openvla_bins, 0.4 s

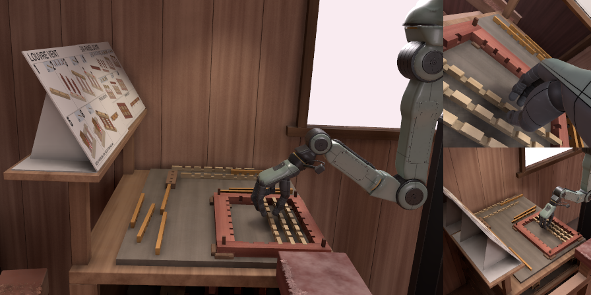R 150 196 1366, -10 96 27, -99 -8 -9, 19, tips 19 37 148, 31 74 150, 8 75 150, -13 51 68. Base. Camera 592, 5 -97 -26

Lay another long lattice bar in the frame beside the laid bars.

117 104 165 125 170 137 47 128 128 128 127 129 128 128 130 128 128 126 136 128 128 128
